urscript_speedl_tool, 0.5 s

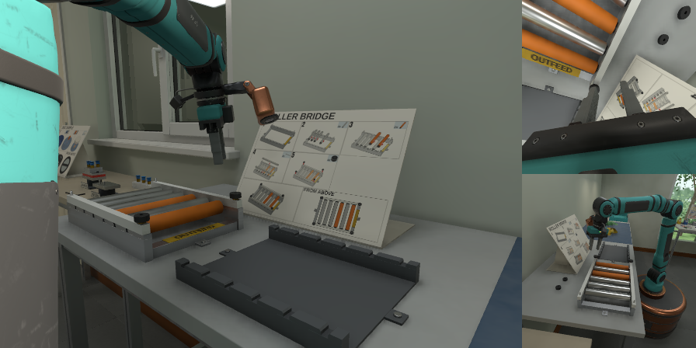R -97 88 782, 10 99 12, 3 -13 99, 38. Camera 248, 0 16 99, 100 1 0

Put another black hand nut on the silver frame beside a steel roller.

speedl(in_tool([0.030, 0.036, -0.033, -0.14, -0.04, -0.71]), a=5)
rq_move(168)
